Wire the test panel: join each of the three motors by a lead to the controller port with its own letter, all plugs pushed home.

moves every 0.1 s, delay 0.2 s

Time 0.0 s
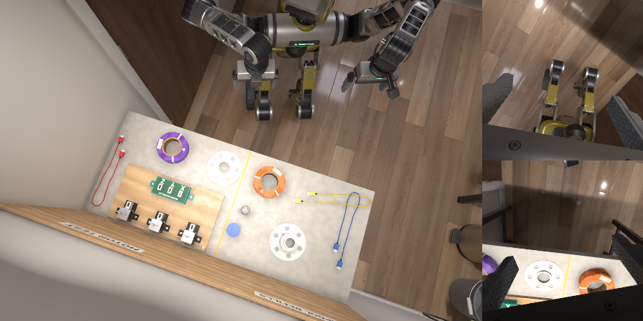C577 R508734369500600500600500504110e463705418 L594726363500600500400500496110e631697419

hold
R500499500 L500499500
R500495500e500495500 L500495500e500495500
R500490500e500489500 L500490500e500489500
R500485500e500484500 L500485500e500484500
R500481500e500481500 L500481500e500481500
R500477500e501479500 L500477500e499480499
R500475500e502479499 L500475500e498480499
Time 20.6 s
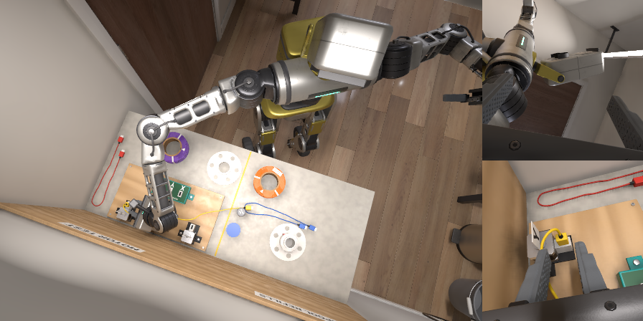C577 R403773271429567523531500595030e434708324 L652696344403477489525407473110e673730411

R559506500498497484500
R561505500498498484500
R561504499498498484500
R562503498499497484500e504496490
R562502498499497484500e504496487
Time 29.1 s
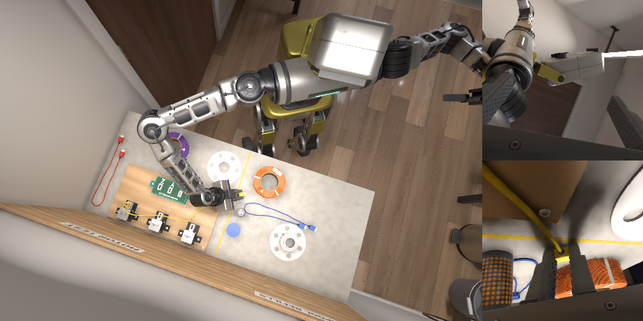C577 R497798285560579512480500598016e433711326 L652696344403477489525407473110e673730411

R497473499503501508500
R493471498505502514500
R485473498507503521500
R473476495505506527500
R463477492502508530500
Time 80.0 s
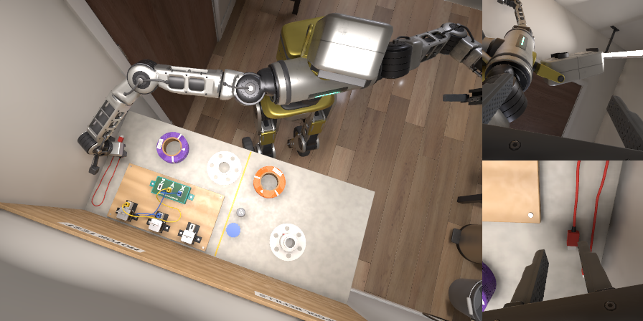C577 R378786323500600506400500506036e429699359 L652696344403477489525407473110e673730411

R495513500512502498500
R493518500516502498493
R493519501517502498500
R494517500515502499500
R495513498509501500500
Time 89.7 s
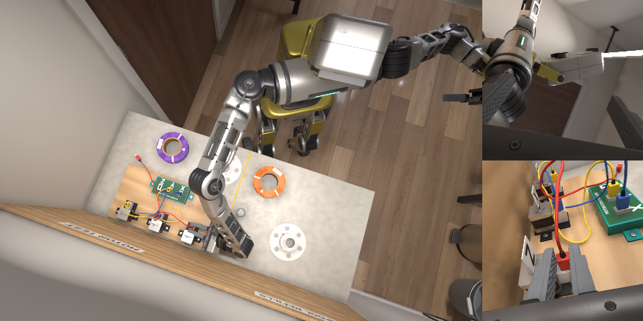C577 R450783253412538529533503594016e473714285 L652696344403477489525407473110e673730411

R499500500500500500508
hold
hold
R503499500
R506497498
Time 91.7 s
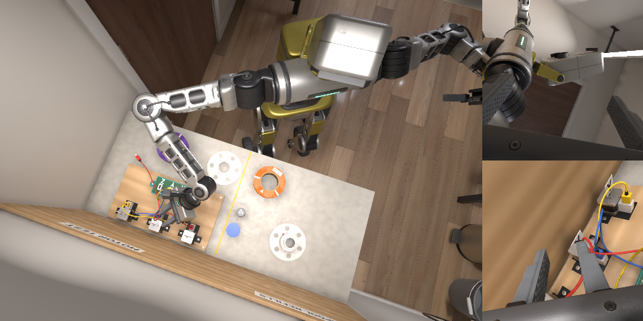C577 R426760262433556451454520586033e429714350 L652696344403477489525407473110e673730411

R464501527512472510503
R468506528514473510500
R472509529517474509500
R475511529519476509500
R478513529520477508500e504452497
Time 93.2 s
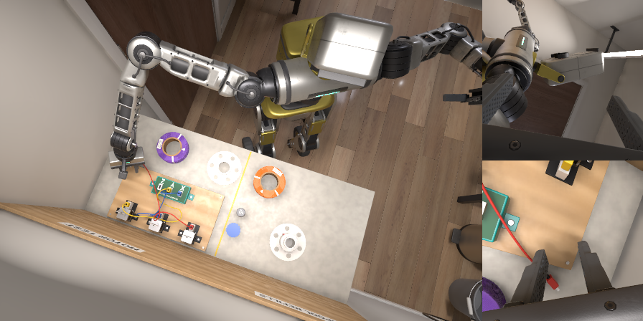C577 R393778307481596479409474467036e434682367 L652696344403477489525407473110e673730411

R503514525522490493500
R503509518516493494500
R502505511510496496500
R501502505505498499500
hold
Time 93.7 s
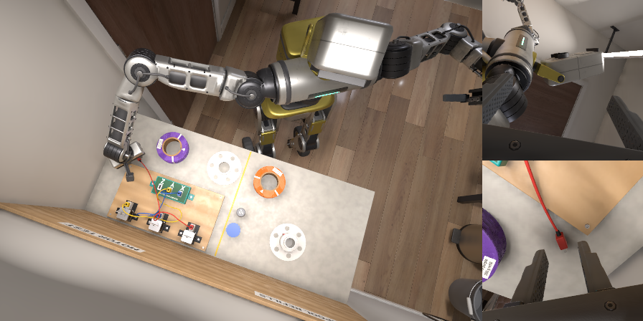C577 R394785319492599512415500448036e431686358 L652696344403477489525407473110e673730411

hold
R499501500500500500497
R499503501502499501500
R499507501505498504493
R499513501510497507500
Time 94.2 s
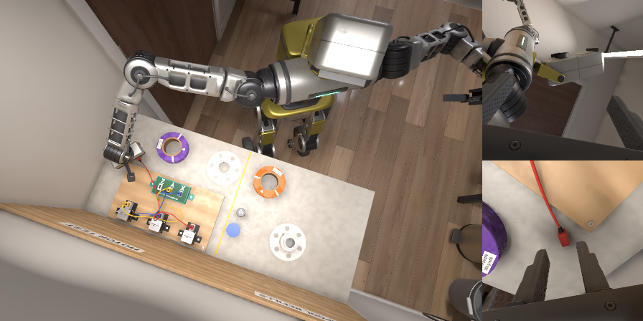C577 R394786319491598515415500447033e431686357 L652696344403477489525407473110e673730411

R499518502514495509494
R498519503514495509500
R498518502512495508500
R499515501507497506500
R500512500503499503500
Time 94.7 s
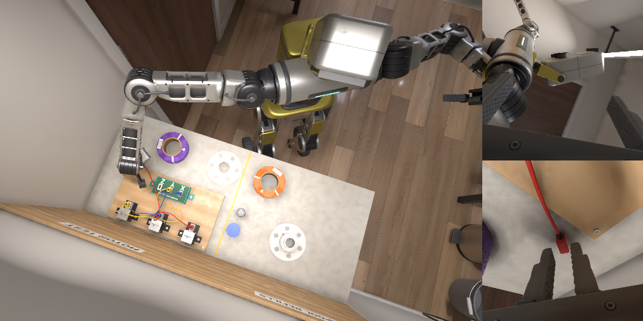C577 R393794320474590535420500440020e430693346 L652696344403477489525407473110e673730411

R499507501
R500504500
R500502500
R500501500500499500480
hold
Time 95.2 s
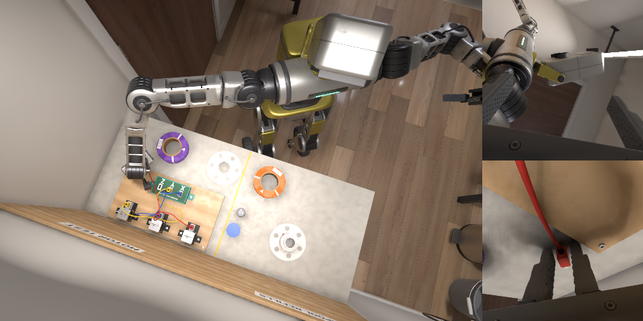C577 R393798320471589537421500439020e429696343 L652696344403477489525407473110e673730411

hold
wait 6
R500499500e501496495
R500495500
R500489501500501500500
R499480500498503499500
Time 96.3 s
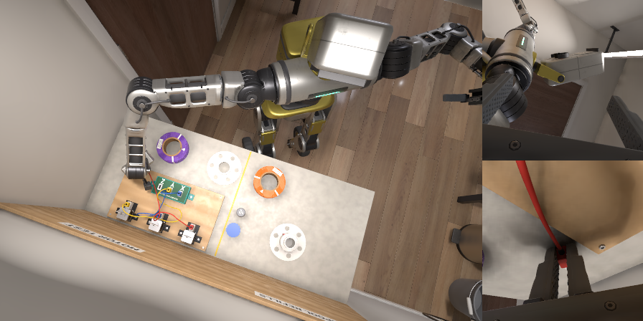C577 R393798320471588537421500438011e430694342 L651696344403477489525407473110e673730411

R498474500494505498500
R497475501488509498500
R496479501483514497500
R497484500479517497500
R497488499477519498500
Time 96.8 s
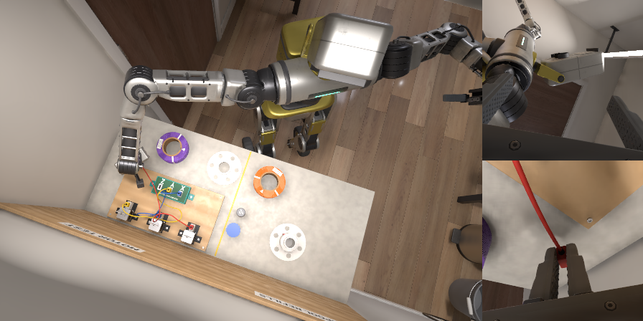C577 R392787321477593527415494448011e432684351 L652696344403477489525407473110e673730411

R499491498476520500500
R502494498477520501500
R505497497477520502500e508493527
R508499495477520503500e509492522
R510500495479517504500e508489510
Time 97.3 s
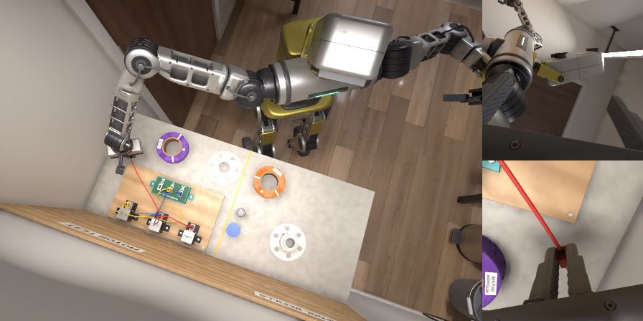C577 R392781320483598491402482488011e435677366 L652696344403477489525407473110e673730411

R510500495482513504500e506485495
R511500494484511504500
R513500494485509503500e504480457
R515499494485507503500e503487461
R515498494485506503500e500496479
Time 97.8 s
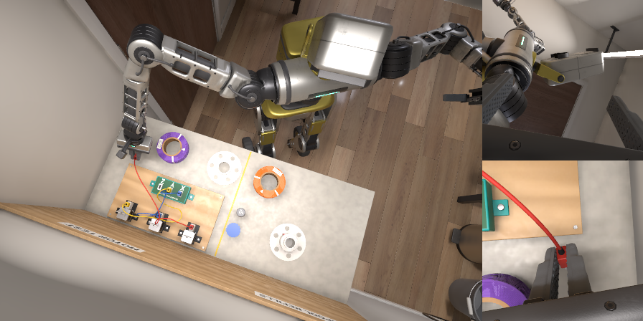C577 R397781317471588463405478523011e439668358 L651696344403477489525407473110e673730411

R515496494484506503500e498502494
R525491492478504503500
R535485490473502503500
R540480488473497501500
R537482488477493499500
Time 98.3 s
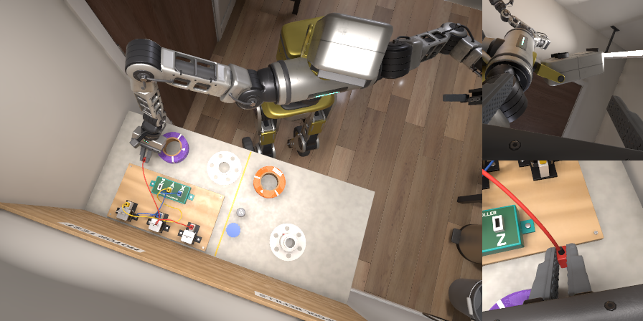C577 R409778314463570439409486539011e438669356 L651696344403477489525407473110e673730411

R527493489483493498500
R516504490490494498500
R506510493
R501510496499499500500
R499506498
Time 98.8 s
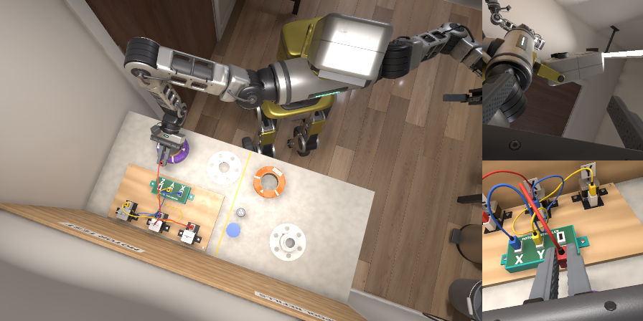C577 R424774309471547417405500532011e434677358 L651696344403477489525407473110e673730411

hold
hold
hold
hold
R499500496
R497501491
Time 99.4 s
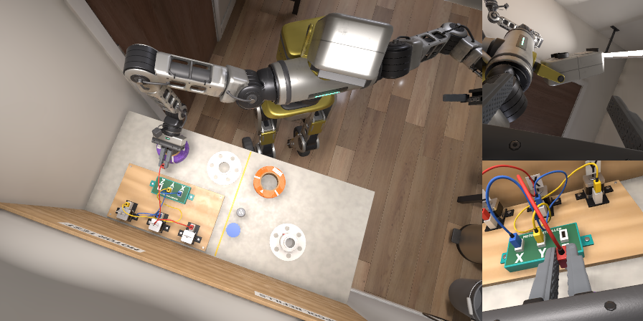C577 R424776308472547416405500532011e433679357 L652696344403477489525407473110e673730411

R493503482
R490505474501500500500
R490506470
R490507472
R492508479
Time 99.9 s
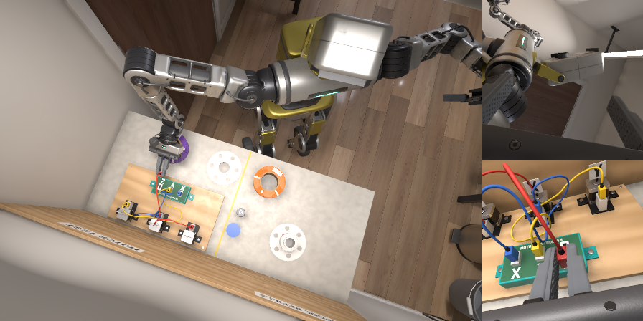C577 R420779296472547417405500532011e432681355 L652696344403477489525407473110e673730411

R495509486
R498508494
R500505498
R500505500
R500506501
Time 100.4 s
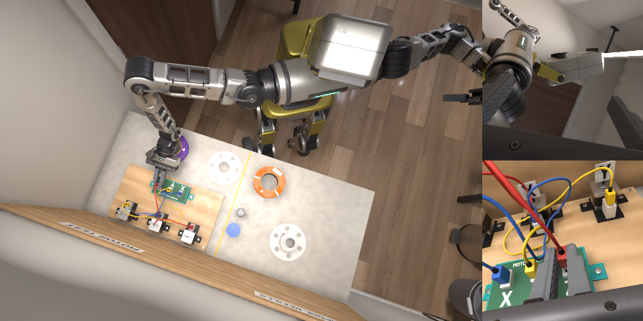C577 R418782290472547417405500532011e431686352 L652696344403477489525407473110e673730411

R500507501
R500509500
R500512500
R500515500
R500515500
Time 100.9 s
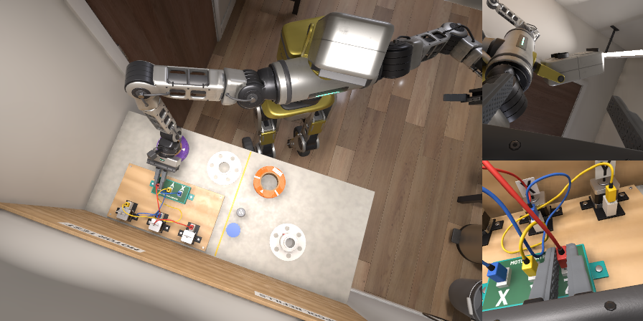C577 R418784290471545416405500532011e430689350 L652696344403477489526407473110e673730411

R500514500504500498500
R500507500
R500504500
R500502500
R500500500
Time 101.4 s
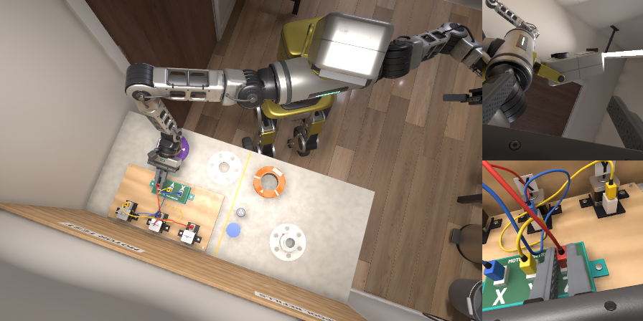C577 R418786290471546416405500532011e430689350 L652696344403477489525407473110e673730411

hold
hold
R500499501500500500510
R500499501500500500508
hold
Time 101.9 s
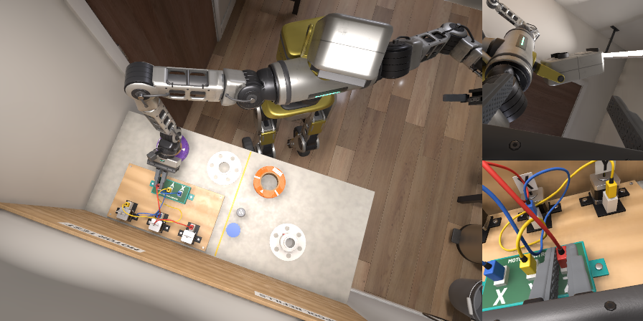C577 R418785290472548417405500532021e430689350 L652696344403477489525407473110e673730411

R501498503
R503495506
R505490512
R507484517500500500510
R507475520
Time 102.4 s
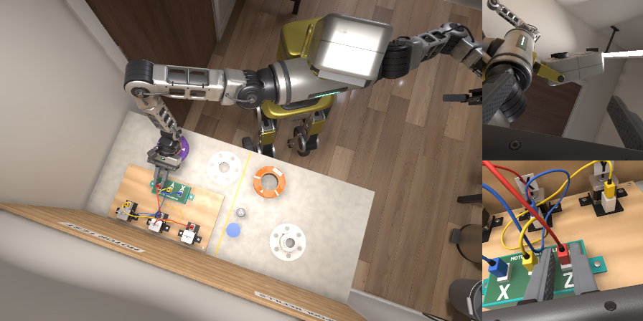C577 R419783293471548417405500532019e431686352 L651696344403477489525407473110e673730411

R507469521500500500518e514469520
R507464518e519464522
R506460515500500500510
R505460512
R504465508
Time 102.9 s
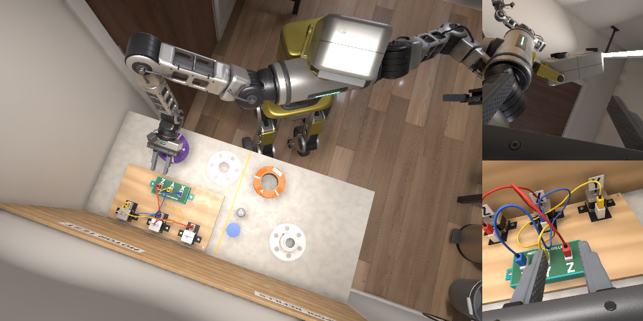C577 R423765304471548417406500533043e440668362 L651696344403477489525407473110e673730411

R502475506e519477504
R501485503e511485498
R500493501e505493497
hold
R500500500
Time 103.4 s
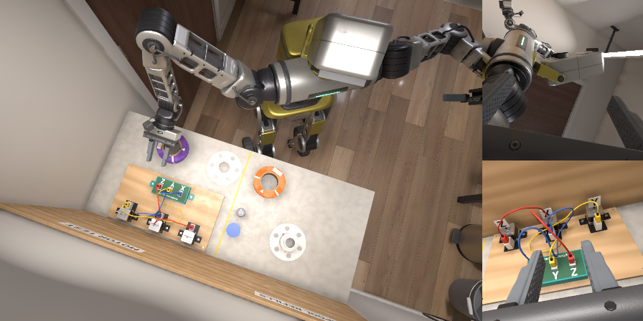C577 R424753307471548417405500533043e449656365 L652696344403477489525407473110e673730411

hold
hold
hold
hold
hold
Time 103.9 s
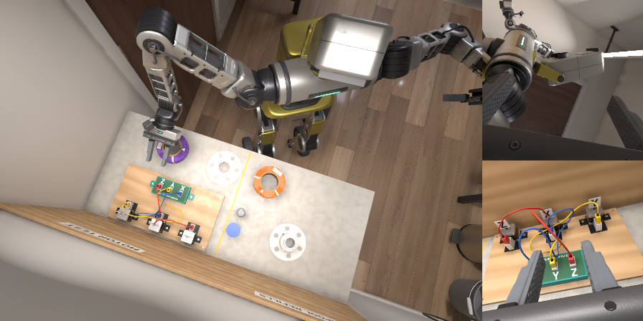C577 R424753307471548417405500533043e449656365 L652696344403477489525407473110e673730411

hold
hold
hold
hold
hold
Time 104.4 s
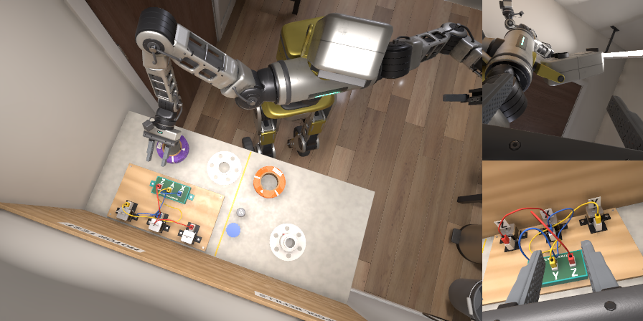C577 R424753307471548417405500533043e449656365 L652696344403477489525407473110e673730411

done
